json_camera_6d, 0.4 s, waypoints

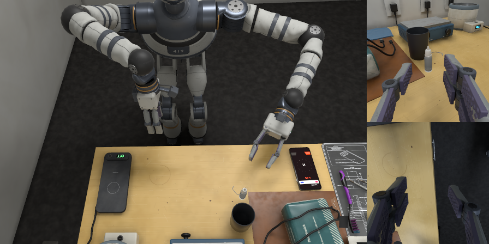R -85 -4 949, 11 66 74, 11 -75 65, 60. L 245 115 931, -51 83 -22, -84 -42 33, 46. Camera 936, -4 -55 -83
{"right": {"position": [-0.085, -0.004, 0.949], "rotation": [-0.988, -0.010, 0.157, 0.112, -0.749, 0.653], "gripper": 0.060}, "left": {"position": [0.245, 0.115, 0.931], "rotation": [-0.179, -0.357, -0.917, -0.843, -0.425, 0.330], "gripper": 0.046}}

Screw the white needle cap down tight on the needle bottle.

{"done": true}
